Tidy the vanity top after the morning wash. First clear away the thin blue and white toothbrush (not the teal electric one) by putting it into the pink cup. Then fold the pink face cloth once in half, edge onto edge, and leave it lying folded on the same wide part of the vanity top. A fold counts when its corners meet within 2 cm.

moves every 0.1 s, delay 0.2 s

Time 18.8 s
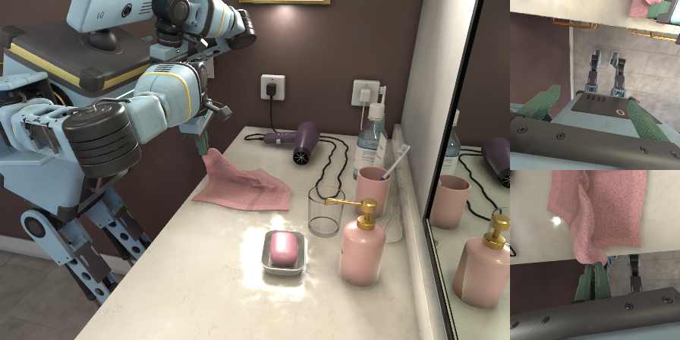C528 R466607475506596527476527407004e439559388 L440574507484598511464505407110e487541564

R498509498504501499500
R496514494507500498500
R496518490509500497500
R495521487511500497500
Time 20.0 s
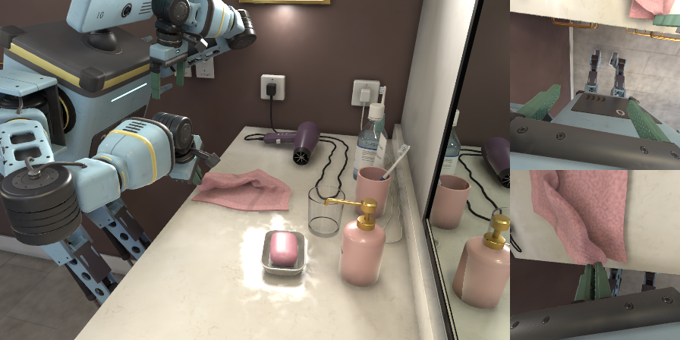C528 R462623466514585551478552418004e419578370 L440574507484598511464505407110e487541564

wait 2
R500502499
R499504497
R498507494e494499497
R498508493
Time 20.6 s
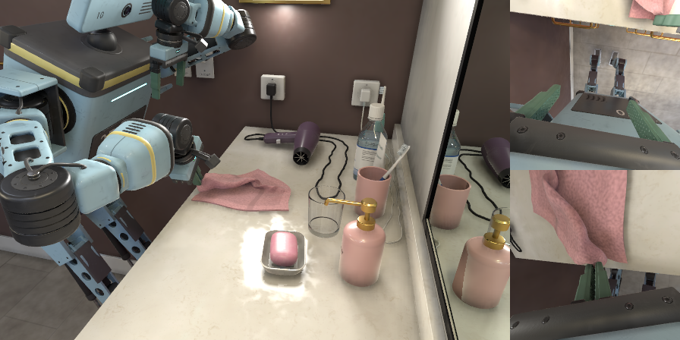C528 R462624466514585551478553418004e419578370 L440574507484598511464505407110e487541564

R499509493
R498509495
R499506497
R500503498500500500510
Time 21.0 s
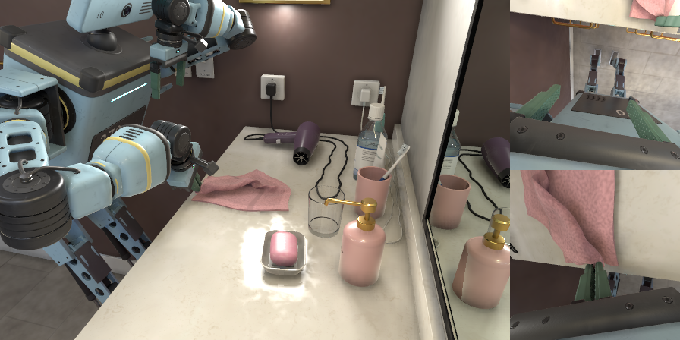C528 R461627463514585551478553418004e416579368 L440574507484598511464505407110e487541564

R500500498
R499498497500500500518
R499496496
R499496497
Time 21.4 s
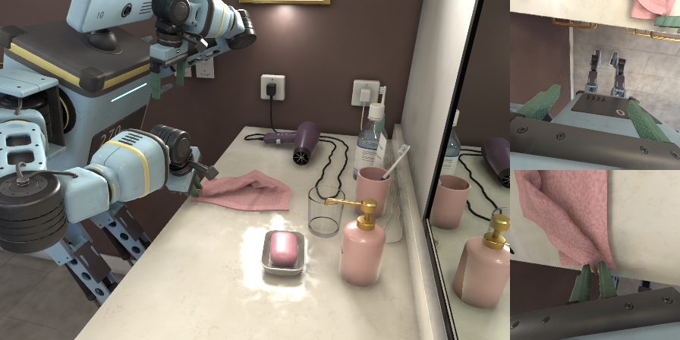C528 R461629462513585551478553418014e415579367 L440574507484598511464505407110e487541564

hold
R500499500
hold
hold
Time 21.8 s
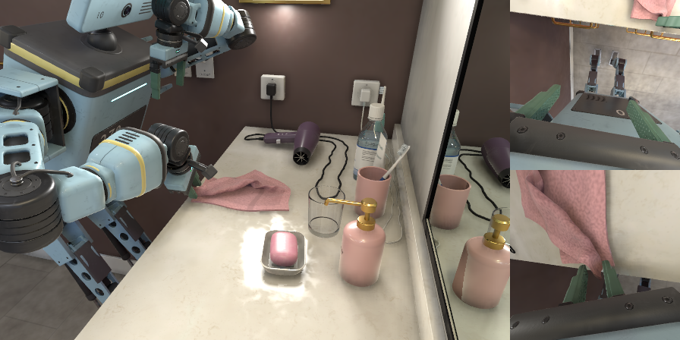C528 R460627461513585551478553418026e413579367 L440574507484598511464505407110e487541564

R500496500
R500491500500500500504
R502485502499499500500
R505482505498498500503
R512485511495495500500
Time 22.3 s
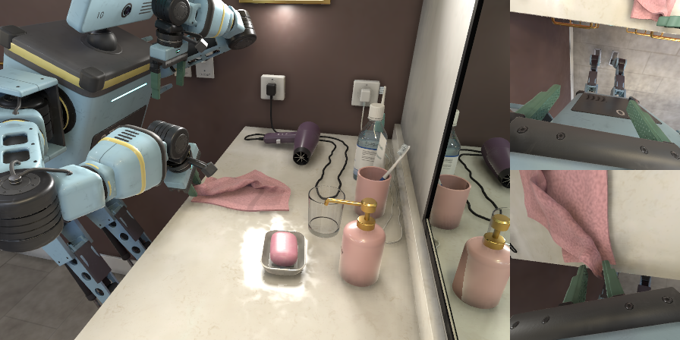C528 R460625461514585551478553418028e413578367 L440574507484598511464505407110e487541564

R518491516492491500500
R524495522490489499500
R527499525489488499504e544486537
R528501526488487499500
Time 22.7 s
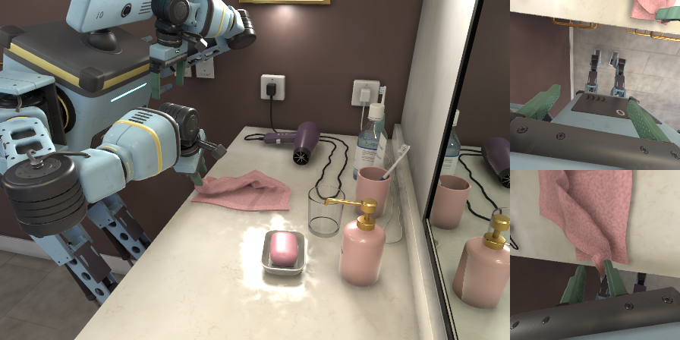C528 R465619465510588546485547413031e424574372 L440574507484598511464505407110e487541564

R528500525487487499500
R529500525488487499500
R529500525488488499503
R528500525488488498500
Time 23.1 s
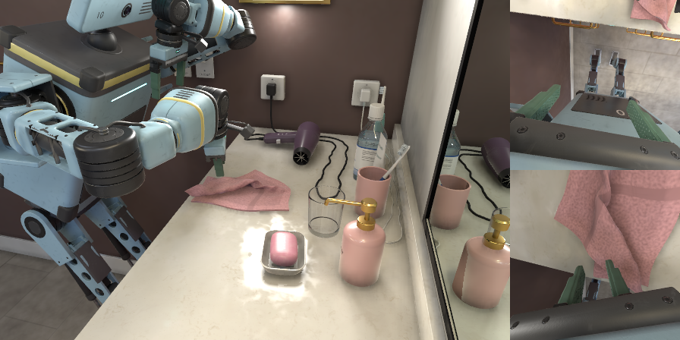C528 R478619476503595530503530405035e442568390 L440574507484598511464505407110e487541564

R528499524488487498500
R527500523489488499500
R525500521490490499500
R519500516492492499500
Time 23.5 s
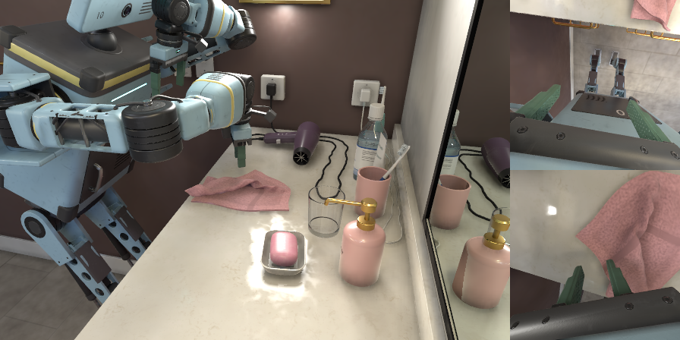C528 R490619487500599512523512403038e454564412 L440574507484598511464505407110e487541564

R512499510495495499503
R506499504498498499500
hold
hold
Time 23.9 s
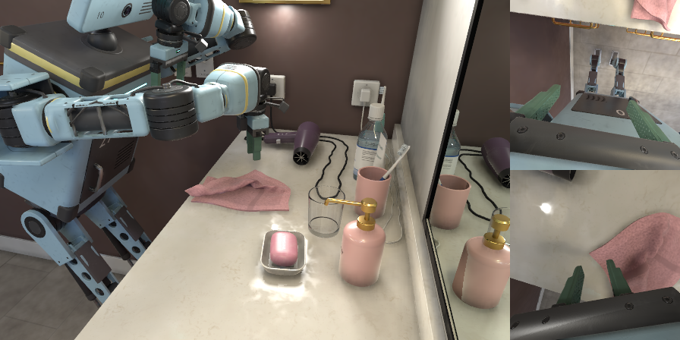C528 R499619494499600500535501406038e458562429 L440574507484598511464505407110e487541564

hold
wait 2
R499504500500500500497
R499509500
R499514499500500500496
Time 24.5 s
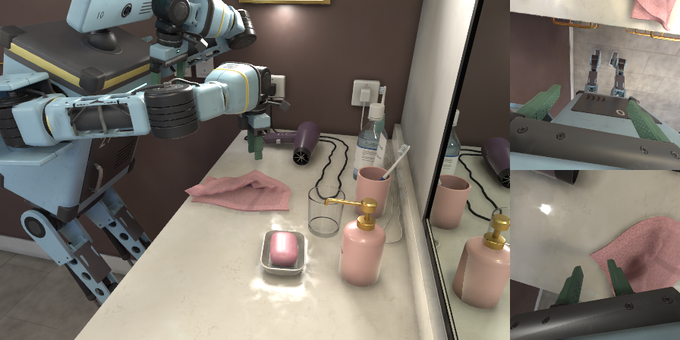C528 R499619495500600500535500406041e458562430 L440574507484598511464505407110e487541564

R498518499500500500494
R498521500
R498520501
R499515501
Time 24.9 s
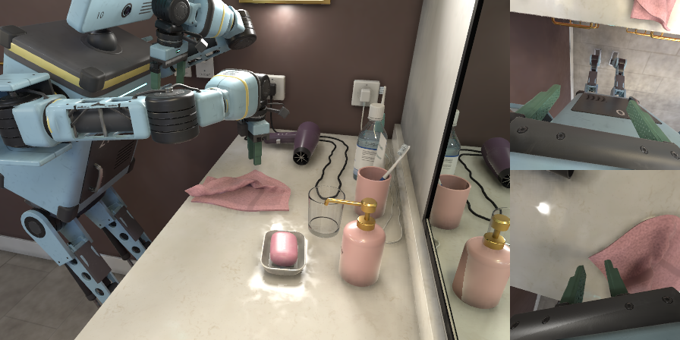C528 R499624494500600500535500406032e458565429 L440574507484598511464505407110e487541564

R499511500
R500507500
R500504499500500500494
hold
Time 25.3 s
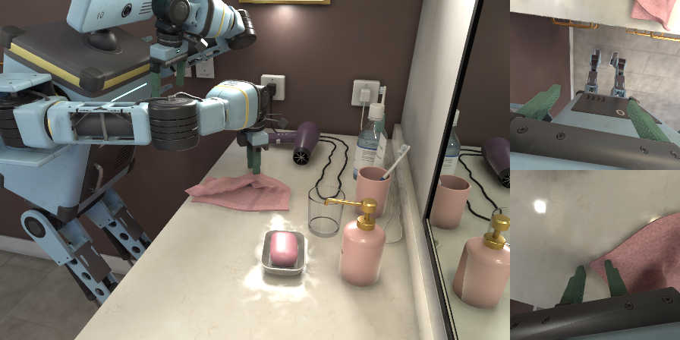C528 R498631495500600500535500406032e458569429 L440574507484598511464505407110e487541564

R501502498500500500490
R501502497500500500490
R501502497500500500493
R501502496
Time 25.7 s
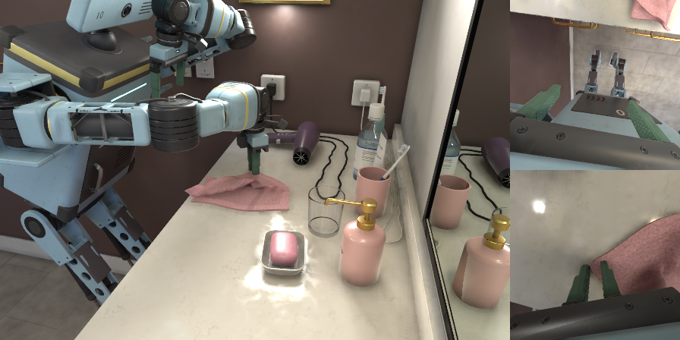C528 R498632494500600500535500406016e458569429 L440574507484598511464505407110e487541564

R502502496500500501495
R502502495
R502503495500500500500
hold
